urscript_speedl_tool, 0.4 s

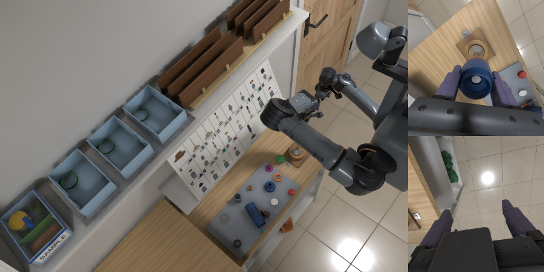R 385 1571 1104, 0 100 0, 68 0 73, 94. L 225 1479 855, 1 100 1, 5 1 -100, 54. Base. Camera 1694, -14 85 51, 99 16 0

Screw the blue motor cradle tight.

speedl(in_tool([0.000, 0.000, 0.000, 0.00, 0.00, 0.00]), a=5) # right
rq_move(0) # right
speedl(in_tool([0.000, 0.000, 0.000, 0.01, 0.00, 0.00]), a=5) # left
rq_move(69) # left
set_base([0.000, 0.000, 0.000])
